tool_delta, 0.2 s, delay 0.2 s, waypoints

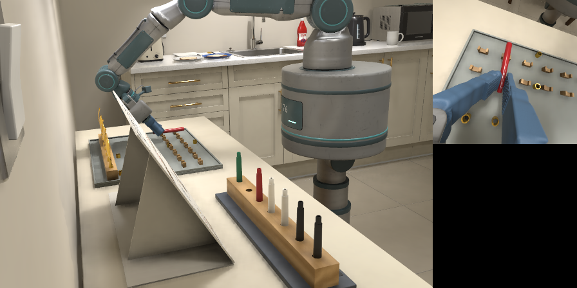R -217 398 1444, 58 79 18, 30 0 -95, 9. Base. Camera 444, -1 30 95, 100 4 0

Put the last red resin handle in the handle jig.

R506500492500501500492 B500500500
